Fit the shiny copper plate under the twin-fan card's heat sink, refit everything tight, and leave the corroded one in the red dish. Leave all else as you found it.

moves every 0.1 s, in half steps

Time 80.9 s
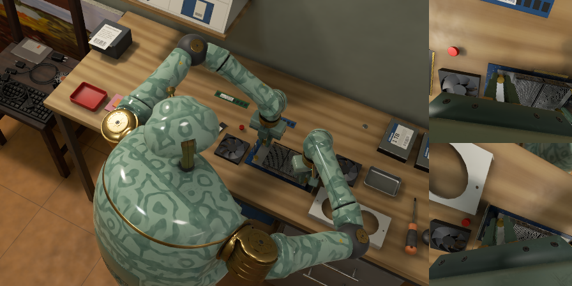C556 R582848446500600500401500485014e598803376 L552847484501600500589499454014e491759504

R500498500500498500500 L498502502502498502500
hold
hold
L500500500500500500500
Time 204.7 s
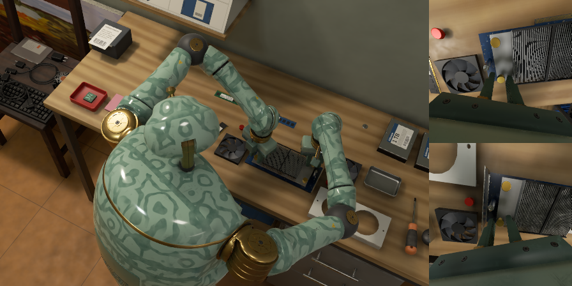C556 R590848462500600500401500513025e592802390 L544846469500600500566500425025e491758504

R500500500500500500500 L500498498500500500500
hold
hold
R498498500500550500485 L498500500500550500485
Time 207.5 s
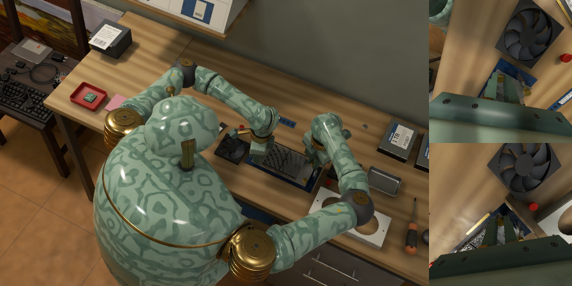C556 R590848462501600500551500414015e597782390 L544847469500600501518500598015e484789508

hold
hold
R498498500500446500510 L500498498500450500510
R496498500500396500500 L500498498500400500500
R498498498500380500500 L500498498500382500500
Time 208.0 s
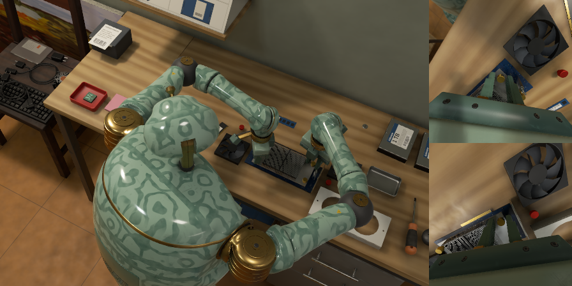C556 R590848462500600500579500439025e597785390 L544846469500600500481500598025e485786509

R500500498500382500500 L500500500500382500500
R500500500500380500500 L498500500500380502500
R500498500500382498500 L498498500500380502500
R500498500500384498500 L498498500502382500500
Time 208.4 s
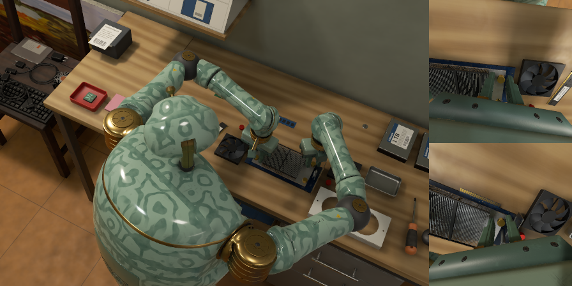C556 R590848462500600500597500523025e597789389 L544846469500600500412500547025e486780509

R500498498500380498500 L498498500502380500500
R498500498500382500500 L500498500500382502500
R500500500500382500500 L500498498500382502500
R500500500500380498500 L498500498500380500500
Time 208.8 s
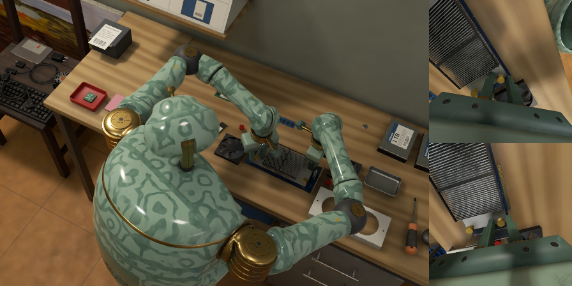C556 R590848462499600500542500591025e596794389 L544846469500600500408500460025e487773508

R500498498500380498500 L498500500502382500500
R498498500500380498500 L498498500502382502500
R498500500500382500500 L500498500500380502500
R498500500500384500500 L500500500500382500500
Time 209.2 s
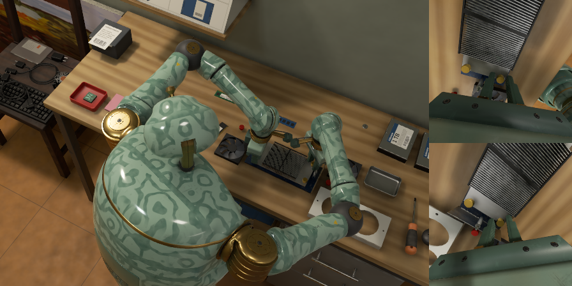C556 R590848462500600500456500590025e594798389 L544846469500600500474500404025e489766507

R500498500500380498500 L498500500502380500500
R500498498500382498500 L498498500502382500500
R500498498500390500500 L498498500500390500500
R500500500500430500500 L498498500500432500500
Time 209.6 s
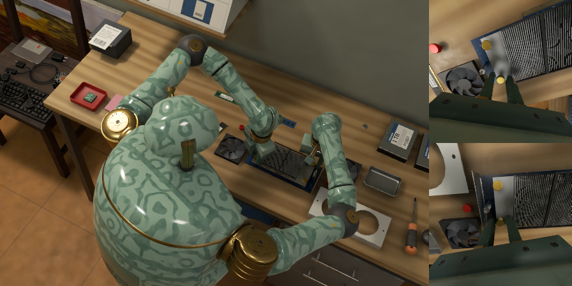C556 R590848462500600500403500524025e592801390 L544846469500600500557500418025e490759504

L500498500500474500500
hold
hold
R498498498500550500485 L498500498500552500485
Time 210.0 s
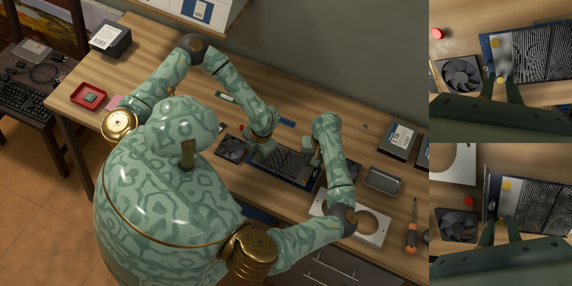C556 R590848462500600500401500513025e592802390 L544846469500600500566500425025e491759504

R498498498500600500500 L498500498500600500500
R498498500500618500500 L498500498498618500500
R498498500502618500500 L500500498498620500500
R498498500502620500500 L500500498498620500500
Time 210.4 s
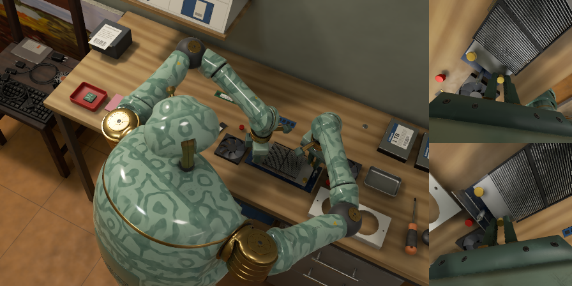C556 R590848462500600500440500580015e594798389 L544846469500600500491500400015e489765507

R498498500500620502500 L500498498498620498500
R498498500500618502500 L500498498498618498500
R498498500500618500500 L500498498498618498500
R498498500500618500500 L500498498498618500500
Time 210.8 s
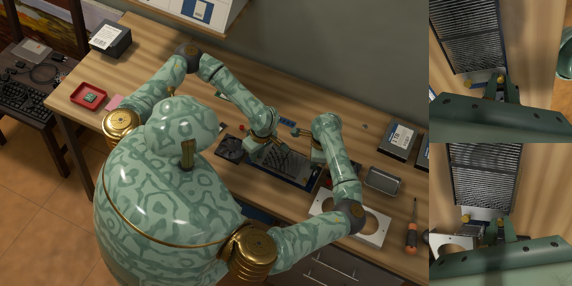C556 R590848462500600500526500597015e596794389 L544846469500600500416500445015e487773508

R498498500500620502500 L500498498498620500500
R498498500502620502500 L500498498498620498500
R498498500500620500500e502488500 L502498498498620498500
R498498500500618500500 L502498498498618498500
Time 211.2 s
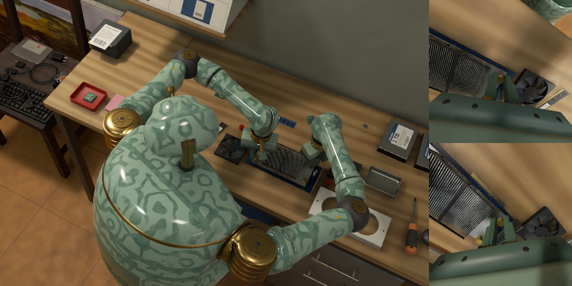C556 R590848462500600500592500539015e596790389 L544847469499600500405499532015e486779509

R498498500500618500500 L502498498498618498500
R498498500502620502500 L502498498498618498500
R496498500502620502500 L502498498498618498500
R496498500500618502500 L502498498498618498500
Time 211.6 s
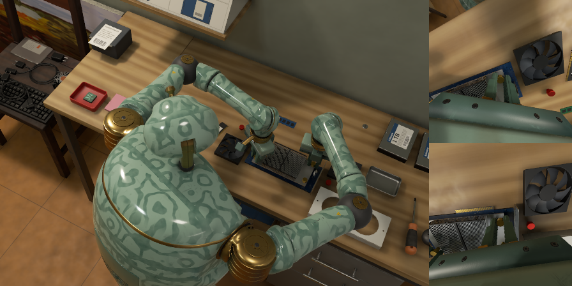C556 R590848462500600500588500452015e597786390 L544847469499600501465499594015e485786508

R496498500500608502500 L502498498498610498500
R496498500500570500500 L504498498498570498500
R496498500500524500500 L504498496498524498500
hold
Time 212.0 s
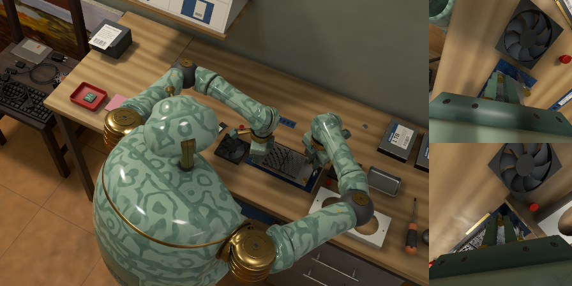C556 R590848462501600500552499414015e597783390 L544847469499600501518500598015e484789508

hold
R496498500500448502510 L502498496500450498510
R496498500500398502500 L502498496500400498500
R500498498500382500500 L500498498500382498500
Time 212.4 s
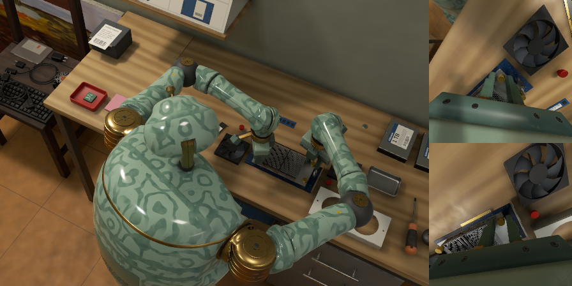C556 R590848462500600500579500439025e597785390 L544847469499600500482499598025e485787508

R500500498500382498500 L500498500500382500500
R500500498500380498500 L498500500500380500500
R500498500500382500500 L498500500500380500500
R500498500500380500500 L498498500500380502500
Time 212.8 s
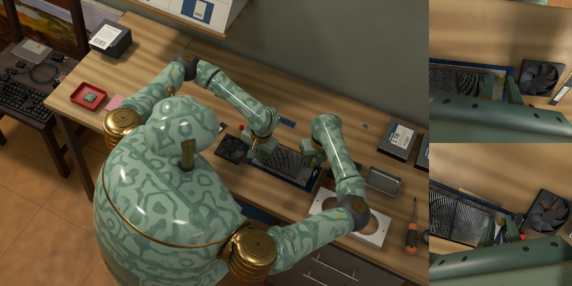C556 R590848462500600500597500523025e597789389 L544847469500600500412500547025e485781509

R500498500500380498500 L500498500500382502500
R500500498500382498500 L500500500502382502500
R498500500500380500500 L498498500502380502500
R498498500500380500500 L498498498502380500500
